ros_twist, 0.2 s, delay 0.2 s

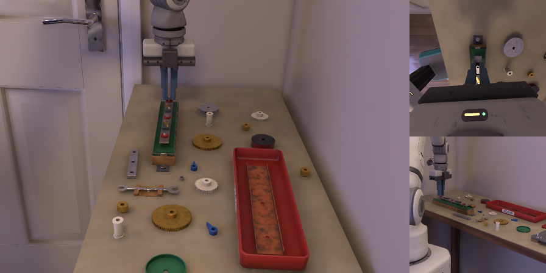R 555 226 61, 1 0 -100, 99 -15 1, 7. Base. Camera 367 -687 444, 26 85 -47, 96 -27 5

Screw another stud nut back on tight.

twist: {linear: {x: 0.002, y: 0.000, z: -0.001}, angular: {x: -0.01, y: 0.00, z: -2.20}}
gripper: {position: 0.000}
cmd_vel: {linear: {x: 0.000, y: 0.000}, angular: {z: 0.00}}
